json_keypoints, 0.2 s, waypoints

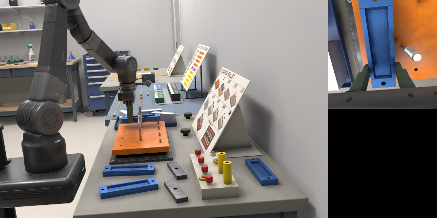R 351 275 83, 0 0 -100, 0 -100 0, 48. Base. Camera 449 -1183 454, 3 97 -23, 100 -4 -6
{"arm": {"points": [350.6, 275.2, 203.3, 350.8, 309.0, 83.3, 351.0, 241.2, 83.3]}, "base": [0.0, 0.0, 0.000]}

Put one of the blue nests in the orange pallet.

{"arm": {"points": [350.2, 276.0, 192.6, 351.0, 303.9, 72.6, 351.1, 248.0, 72.7]}}
